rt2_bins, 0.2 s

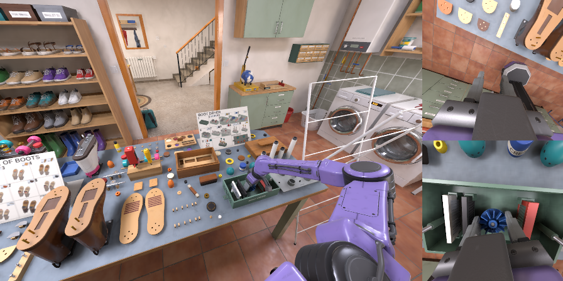R 460 -497 46, 20 1 -98, 4 -100 0, 55. L 514 530 368, 0 0 -100, 0 -100 0, 38. Base. Camera 126 -44 744, 69 -41 -59, -50 -86 0

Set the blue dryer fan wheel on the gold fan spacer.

0 127 128 124 128 128 128 133 128 128 128 128 128 128 153 128 128 128
